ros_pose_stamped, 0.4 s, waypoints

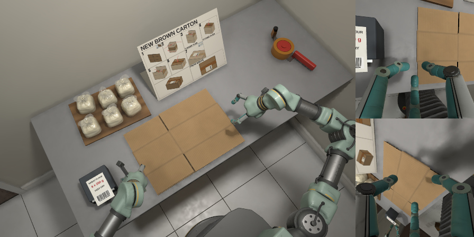R 494 -408 144, 40 23 -89, -90 28 -33, 80, tips 0 -49 147, 42 24 147, -42 24 147. L 558 96 128, 36 -24 -90, 34 -87 36, 29, tips 0 25 146, 18 -11 146, -18 -11 146. Base. Camera 273 124 1252, 31 -26 -92, -65 -76 0
right_pose: {position: {x: 0.4936, y: -0.4076, z: 0.1440}, orientation: {x: -0.600, y: 0.765, z: -0.034, w: 0.232}}
right_gripper: {position: 0.0803}
right_thumb: {thumb_x: 0.0000, thumb_y: -0.0485, thumb_z: 0.1467}
right_index: {index_x: 0.0416, index_y: 0.0240, index_z: 0.1467}
right_middle: {middle_x: -0.0416, middle_y: 0.0240, middle_z: 0.1467}
left_pose: {position: {x: 0.5584, y: 0.0962, z: 0.1282}, orientation: {x: 0.954, y: 0.202, z: 0.157, w: 0.157}}
left_gripper: {position: 0.0290}
left_thumb: {thumb_x: 0.0000, thumb_y: 0.0255, thumb_z: 0.1463}
left_index: {index_x: 0.0182, index_y: -0.0106, index_z: 0.1464}
left_middle: {middle_x: -0.0182, middle_y: -0.0106, middle_z: 0.1464}
base: {forward: 0.0000, left: 0.0000, turn_left: 0.000}

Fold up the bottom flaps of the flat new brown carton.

right_pose: {position: {x: 0.4966, y: -0.4129, z: 0.1424}, orientation: {x: -0.612, y: 0.752, z: -0.043, w: 0.241}}
right_gripper: {position: 0.0807}
right_thumb: {thumb_x: 0.0000, thumb_y: -0.0483, thumb_z: 0.1467}
right_index: {index_x: 0.0414, index_y: 0.0237, index_z: 0.1467}
right_middle: {middle_x: -0.0414, middle_y: 0.0237, middle_z: 0.1467}
left_pose: {position: {x: 0.5611, y: 0.0957, z: 0.1280}, orientation: {x: 0.950, y: 0.209, z: 0.163, w: 0.164}}
left_gripper: {position: 0.0062}
left_thumb: {thumb_x: 0.0000, thumb_y: 0.0114, thumb_z: 0.1424}
left_index: {index_x: 0.0050, index_y: -0.0032, index_z: 0.1406}
left_middle: {middle_x: -0.0050, middle_y: -0.0032, middle_z: 0.1406}
